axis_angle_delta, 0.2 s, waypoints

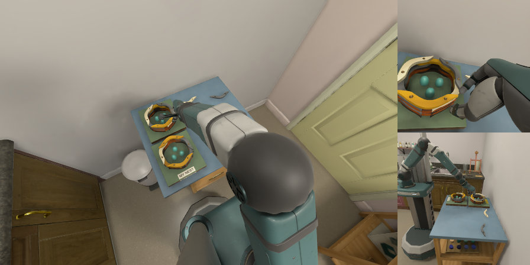R 49 638 126, -31 14 -94, 44 90 -1, 14, tips 15 26 125, 16 67 126, 6 44 74. Base. Head 62 63. Camera -30 229 740, 21 40 -89, 88 -47 0

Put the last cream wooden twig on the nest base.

position: 3.1 4.1 -0.4; rotation: -0.17 -0.98 -0.13 1.8; thumb: 0.0 -0.1 0.0; index: 0.0 0.0 0.0; middle: 0.0 0.0 0.0
base: 0.0 0.0 0.0
